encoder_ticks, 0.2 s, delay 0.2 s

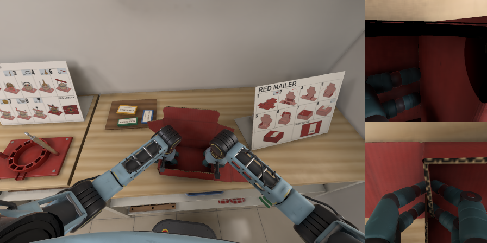R joints 17 21 -48 99 22 -90 -42, 402 -98 23, 12 0 -99, 0 100 1, 0, tips 18 -1 128, 19 12 130, -19 7 128, -19 -7 128. L joints 16 12 -43 86 9 -98 -50, 401 128 -9, 1 22 -97, 0 97 22, 22, tips 19 24 109, 19 -13 103, -19 -14 103, -19 24 108. Torso joints 799. Base. Head 6 54. Camera 119 4 690, 59 6 -81, 10 -99 0
2244,2289,1499,3176,2298,1022,1572,0,18,-1,128,19,12,130,-19,7,128,-19,-7,128,2231,2180,1558,3023,2155,934,1478,22,19,24,109,19,-13,103,-19,-14,103,-19,24,108,799,0,0,2048,2114,2661

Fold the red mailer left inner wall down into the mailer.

2244,2286,1496,3168,2292,1027,1575,0,19,12,121,19,-8,121,-19,-3,123,-19,3,124,2226,2184,1563,2997,2165,967,1468,41,19,25,109,19,-47,113,-19,-46,113,-19,25,109,797,0,0,2048,2114,2661
